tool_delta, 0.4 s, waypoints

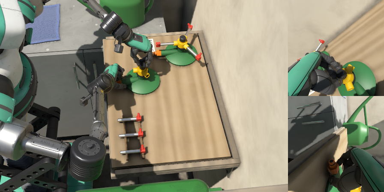R -74 1153 930, 62 75 24, -37 0 93, 10, tips 16 32 124, 15 68 125, 6 45 62, -10 43 56, -22 42 51. L 1 1073 966, 0 100 0, -100 0 -10, 3, tips 16 -36 124, 26 -67 127, 6 -43 120, -10 -43 55, -22 -42 50. Base. Camera 1191, 1 80 60, 100 -1 0

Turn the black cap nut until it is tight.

R500500500499500500490t500517495i503483495m500499501r500500500l501499500 L500499499500500543497t506469485i494529488m499504497r500500500l500500501 B500500500
